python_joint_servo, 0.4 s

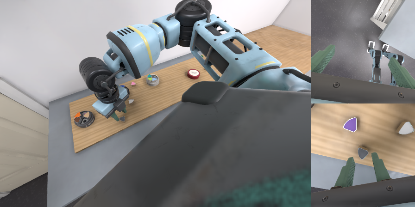R joints 130 31 -105 114 -86 78 -110, 441 -105 868, 0 -1 -100, 21 -98 1, 35. L joints 6 114 39 132 115 -85 53, 360 318 998, -1 0 -100, 0 -100 0, 110. Torso joints 361. Base. Head -46 54. Camera 181 -52 1252, 41 -42 -81, -72 -70 0
right.servo_j([2.275, 0.537, -1.824, 1.995, -1.501, 1.367, -1.925])
right.gripper.move(0.035)
left.servo_j([0.109, 1.990, 0.680, 2.298, 2.007, -1.481, 0.930])
left.gripper.move(0.110)
torso.move(0.361)
base.move(0.000, 0.000, 0.000)
head.move(-0.800, 0.949)

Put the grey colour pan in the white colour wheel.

right.servo_j([2.242, 0.535, -1.840, 1.985, -1.530, 1.345, -1.927])
